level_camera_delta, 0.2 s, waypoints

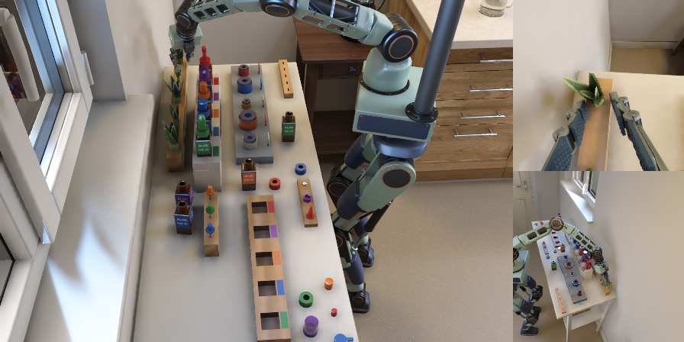R -260 972 1577, -21 85 48, 92 0 40, 40. Base. Camera 1067, 0 69 72, 100 0 0

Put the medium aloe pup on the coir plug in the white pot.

R498509505500500500500 B500500500
